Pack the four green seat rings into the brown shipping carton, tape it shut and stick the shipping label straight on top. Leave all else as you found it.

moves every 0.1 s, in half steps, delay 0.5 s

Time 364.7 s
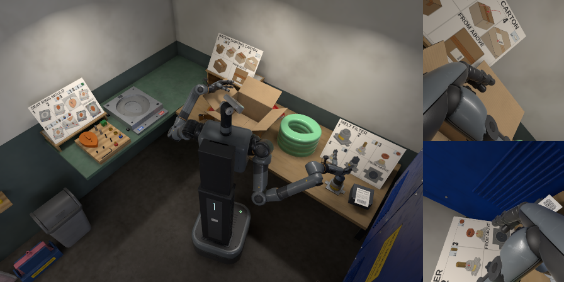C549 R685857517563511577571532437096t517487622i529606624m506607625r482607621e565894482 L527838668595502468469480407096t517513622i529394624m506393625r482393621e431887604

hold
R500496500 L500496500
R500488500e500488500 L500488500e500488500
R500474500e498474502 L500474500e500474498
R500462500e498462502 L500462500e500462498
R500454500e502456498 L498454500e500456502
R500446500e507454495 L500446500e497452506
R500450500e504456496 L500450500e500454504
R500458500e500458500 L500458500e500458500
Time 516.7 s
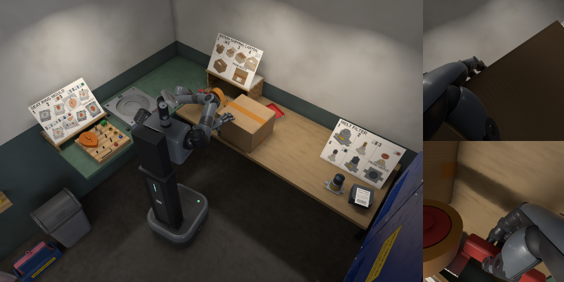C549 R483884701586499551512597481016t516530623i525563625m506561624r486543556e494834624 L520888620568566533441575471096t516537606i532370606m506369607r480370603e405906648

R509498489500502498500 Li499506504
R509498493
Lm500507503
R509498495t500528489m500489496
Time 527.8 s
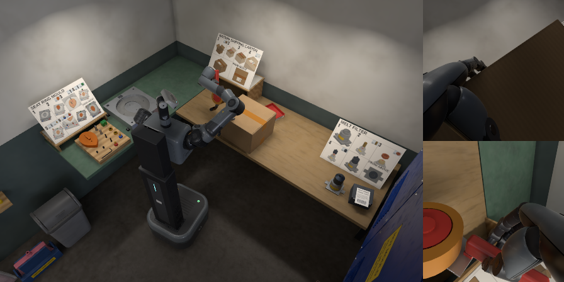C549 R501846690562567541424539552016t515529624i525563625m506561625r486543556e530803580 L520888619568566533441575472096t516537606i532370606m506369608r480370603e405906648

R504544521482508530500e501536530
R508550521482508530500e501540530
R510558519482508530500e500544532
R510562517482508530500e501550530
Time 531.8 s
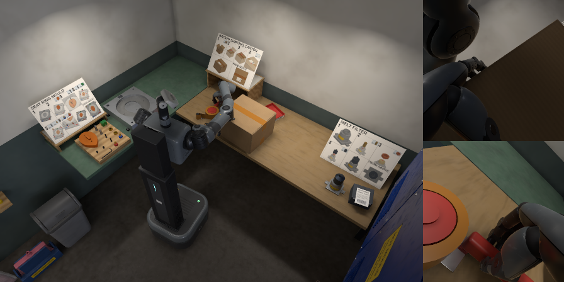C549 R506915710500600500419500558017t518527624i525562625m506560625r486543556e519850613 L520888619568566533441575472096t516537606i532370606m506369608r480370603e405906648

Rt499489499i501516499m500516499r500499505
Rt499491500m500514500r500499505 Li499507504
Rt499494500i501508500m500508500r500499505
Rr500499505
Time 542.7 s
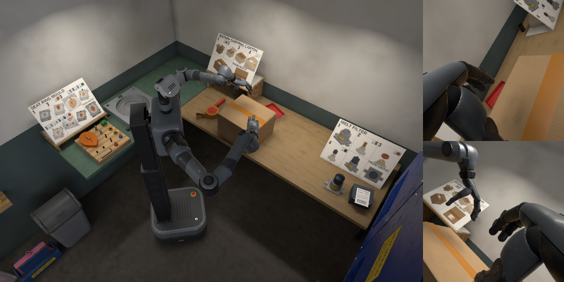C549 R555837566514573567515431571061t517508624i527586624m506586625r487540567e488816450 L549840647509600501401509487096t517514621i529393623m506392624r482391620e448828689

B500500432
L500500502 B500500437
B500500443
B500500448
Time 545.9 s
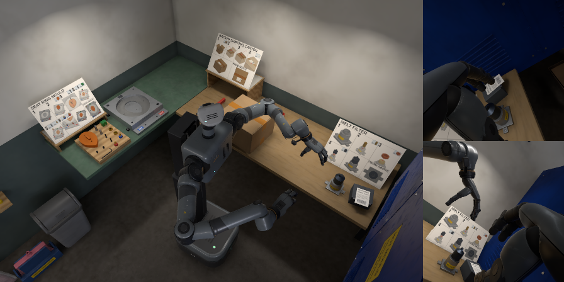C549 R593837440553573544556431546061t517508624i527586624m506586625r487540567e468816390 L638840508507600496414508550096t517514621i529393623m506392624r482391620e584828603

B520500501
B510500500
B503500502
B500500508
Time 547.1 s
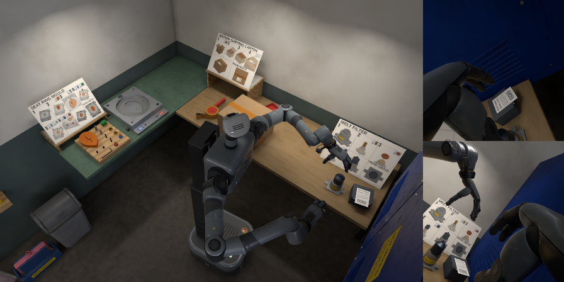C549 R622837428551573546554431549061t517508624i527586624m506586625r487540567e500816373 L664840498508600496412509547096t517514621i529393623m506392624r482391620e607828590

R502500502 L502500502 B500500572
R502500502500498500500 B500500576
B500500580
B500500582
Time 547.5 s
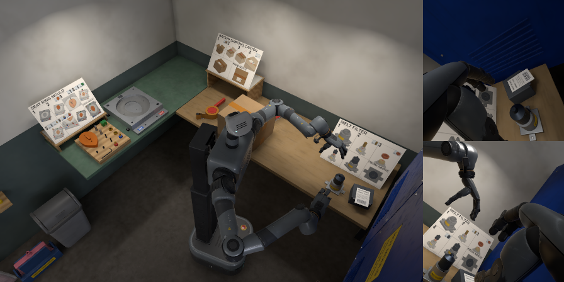C549 R631837443545573552548431555061t517508624i527586624m506586625r487540567e520816373 L665840517508600497407508535096t517514621i529393623m506392624r482391620e593828604

B500500583
B500500583
B500500583
B500500581
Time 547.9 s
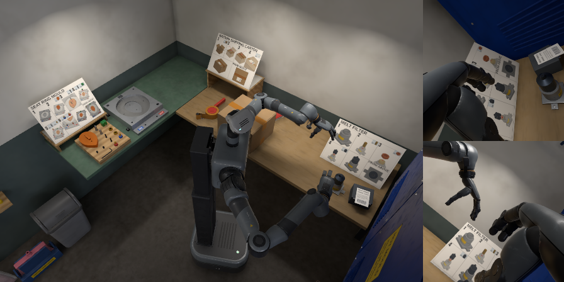C549 R641837469533573560535431564061t517508624i527586624m506586625r487540567e548816379 L658840549509600499402509515096t517514621i529393623m506392624r482391620e570828619

B500500578
B500500574
B500500570
B500500564
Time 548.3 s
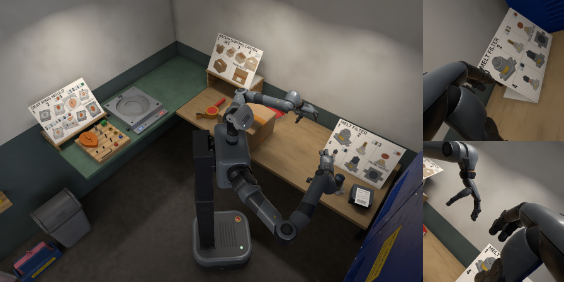C549 R645837507515573567516431571061t517508624i527586624m506586625r487540567e577816392 L640840589509600501401509488096t517514621i529393623m506392624r482391620e540828631

B500500558
B500500552
R500498496 B500500545
L500500498 B500500537
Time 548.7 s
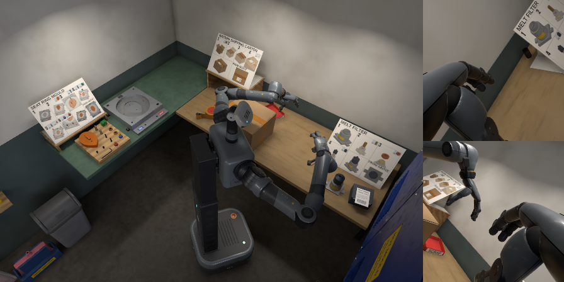C549 R641837539499573569499431573061t517508624i527586624m506586625r487540567e602816411 L617840617508600503407509465096t517514621i529393623m506392624r482391620e509828635

R500500498 L502500496 B500500528
B500500520
R502500498500502500500 B500500511
R502500496 L502500498
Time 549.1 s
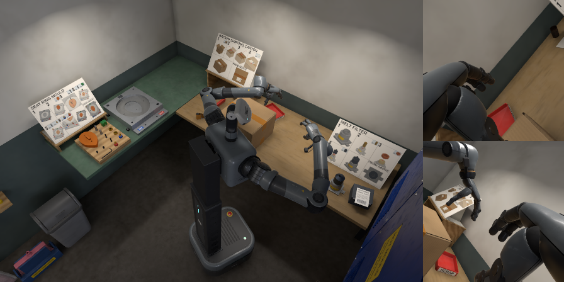C549 R634837560488573567487431572061t517508624i527586624m506586625r487540567e617816429 L597840633508600504414509450096t517514621i529393623m506392624r482391620e486828633

hold
hold
hold
hold
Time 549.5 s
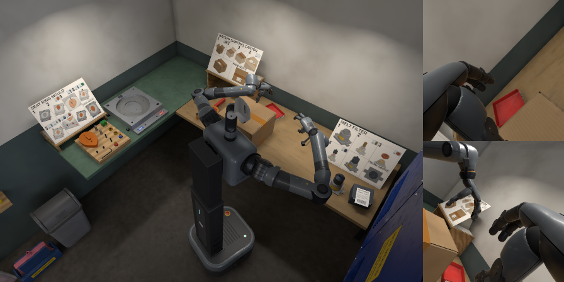C549 R627837573480573566479431570061t517508624i527586624m506586625r487540567e623816440 L583840642507600505420509441096t517514621i529393623m506392624r482391620e475828630

hold
Rt499498500i500503501m500497499
Rt500492500i501508501m500481492
Rt500485500i501513501m500464475
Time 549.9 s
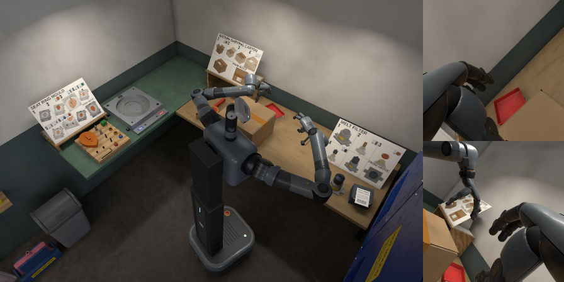C549 R627837573481573566479431570061t517508624i527586624m506586625r487540567e623816440 L582840642507600505420509441096t517514621i529393623m506392624r482391620e474828630

Rt500483499i501512500m500463460
Rt500486498i501512498m500476460
hold
Rm500499490
Rm500500496
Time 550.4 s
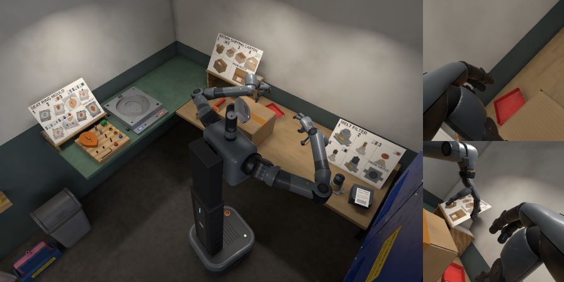C549 R627837573481573566479431570063t517504624i528591625m506575620r487540567e623816440 L582840642507600505420509441096t517514621i529393623m506392624r482391620e474828630

hold
Re498516498
Re496542502
Re493560505
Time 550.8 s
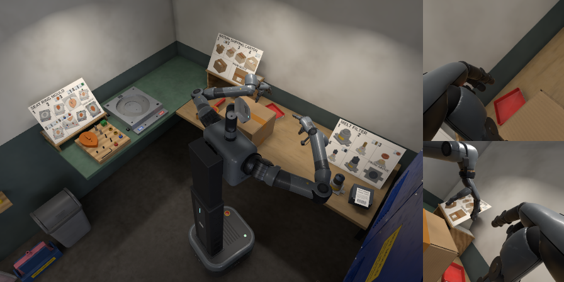C549 R627837573481573566479431570070t517488622i529605624m506544577r487540567e623816440 L582840642507600505420509441096t517514621i529393623m506392624r482391620e474828630

Re489568505
Re487572511
R500498500e484576516
Re479582522
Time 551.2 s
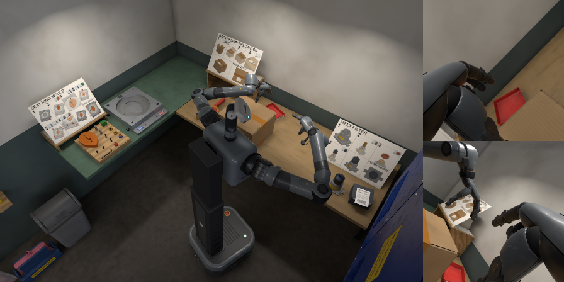C549 R627837573481573566479432570071t517487622i529606624m506544575r487540567e623817440 L582840642507600505420509441096t517514621i529393623m506392624r482391620e474828630

Re475584529
Re469586539
Re464584548
R500500500e459582556
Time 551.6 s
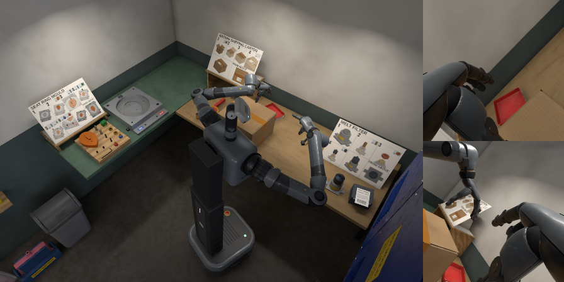C549 R627837573480573566479432570071t517487622i529606624m506544575r487540567e621831441 L582840642507600505420509441096t517514621i529393623m506392624r482391620e474828630

Re457572562
Re471544543
R500500500
hold
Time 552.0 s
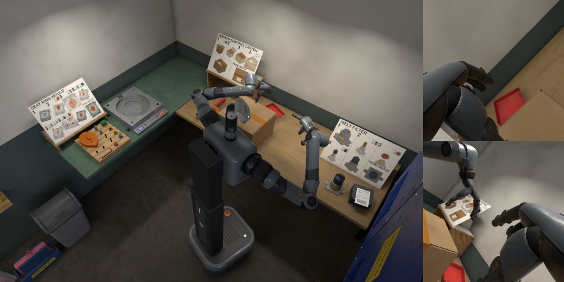C549 R627837573480573566479431570071t517487622i529606623m506544575r487540567e616849447 L582840642507600505420509441096t517514621i529393623m506392624r482391620e474828630

hold
hold
R522506464504510498500t500502501i500498501 L469504505500516498500
R547512427506520499500t500503501i499496501 L439508509498530496500
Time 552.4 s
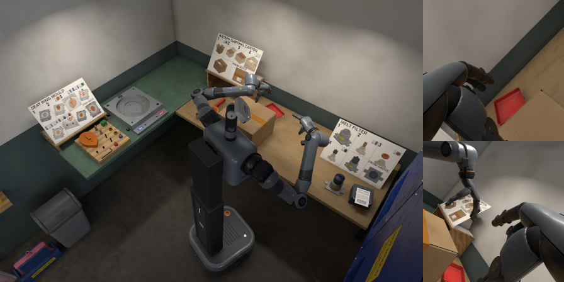C549 R626837573480573566479431570071t517487622i529606623m506544575r487540567e608864459 L582840642507600505420509441096t517514621i529393623m506392624r482391620e474828630

R553512409506524499500i499494502 L423508507498536496500
R553510407508524497500t500507502i499489502m500500498r500500498 L421506507500536496500
R556514412508524497500t500501501i500498501m500500501r500499500 L426510512500536496500
R560516416506524499500t500506501i500495501m500500499r500500499 L430512514500536498500
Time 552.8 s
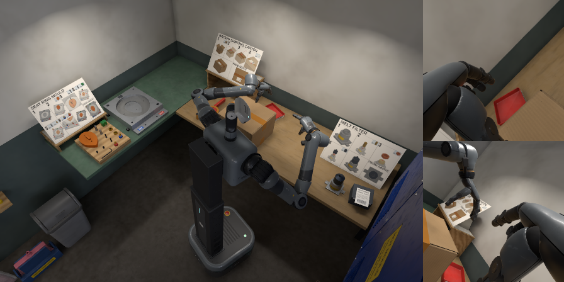C549 R627837573480573566479432570071t517487622i529606623m506544575r487540567e608864459 L582840642507600505420509441096t517514621i529393623m506392624r482391620e474828630

R560516416506524499500t500502500i500502499m500500501r500500501 L428512514498536498500
R556514414506524499500t500504501i500497500 L426510512498538498500
R554514412506524499500t500512503i499489502m500500498r500500498 L426510510498538498500
R554514414506524499500t500501500i500499499m500500501r500500501 L426508510498536498500
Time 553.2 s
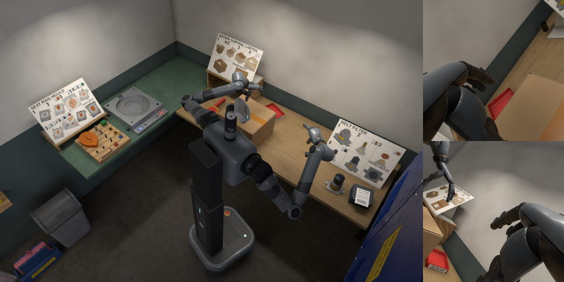C549 R639839553495569572491427568062t517492623i528597626m506544574r487540566e599868445 L565842644512599503407512465096t517514621i529393623m506392624r482391620e458833622

R556514414506524499500i500500499m500500501r500500501 L428510512498536498500
R558514416506522499500t500496498i501505498 L430512512498538498500
R558516414506524499500t500500499i500500499 L428512512498538498500
R556516416506524499500t500503500i500497500 L428510512498538498500
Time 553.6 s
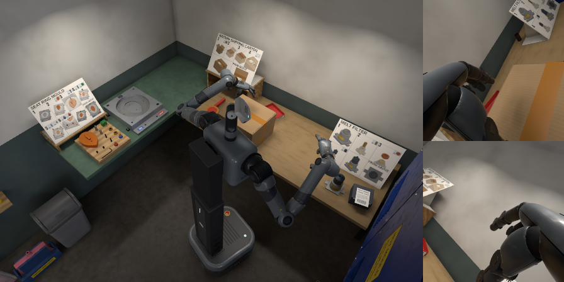C549 R652843535509565575502424565058t517495624i528596626m506544575r487540566e588870437 L550844647515599499401515492096t517514621i529393623m506392624r482391620e450843612

R554514414506524499500t500504500i500496500 L428510510498538498500
R556512414506524497500t500504500i500496500 L428510510498538498500e482474500
R556514416506524497500 L428510512498536498500e468452500
R556514416508524499500t500503500i500496500 L426510512498536498500e469444505
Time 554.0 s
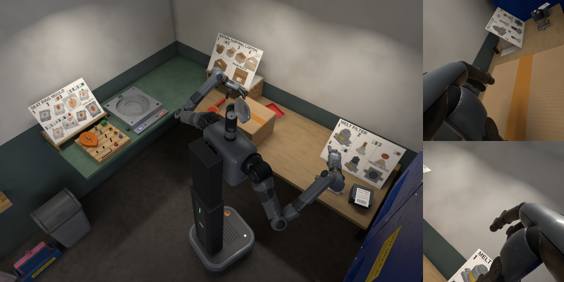C549 R665845516523561576512421560055t517497624i528594625m506544575r487540567e580872433 L534846650517598495403518519096t517514621i529393623m506392624r482391620e448848607

R556514414508524499500t500503500 L426510512498538498500e475444505
R556514416506524499500t500503500i500496500 L432508510500536498500e479444506
R555518420506524499500t500503500 L459504507500522498500e489464505
R553524425506522499500t500503500i500496500
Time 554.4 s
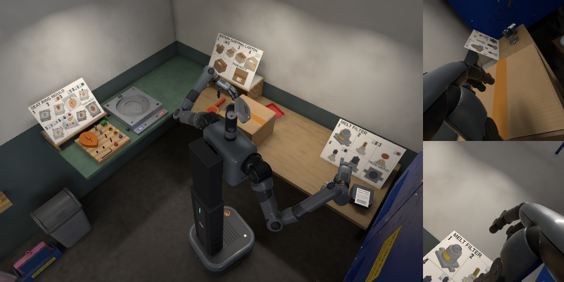C549 R676848499536557574520418554049t517501624i528590625m506544575r487540567e576874433 L521848652518598490411520541096t517514621i529393623m506392624r482391620e446846606

R545534439504518498500
R538542452502516498500t500502500i500496500
R530552463502512498500t500502500
R523562474502510500500t500505500i500496500
